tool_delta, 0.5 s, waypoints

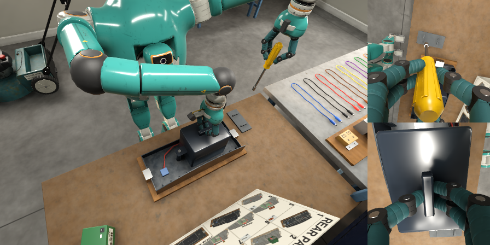R 115 558 345, 0 100 0, -46 0 89, 7, tips 0 -13 144, 12 11 146, -12 11 146. L 327 378 532, 0 100 0, 61 0 -79, 13, tips 0 16 145, 12 -12 145, -12 -16 146. Base. Camera 742, 5 83 55, 100 -6 0

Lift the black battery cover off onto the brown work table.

R500500491500500500493t500536475i500470483m500470483 L499500499500499500487t500482492i500512495m500519492 B500500500
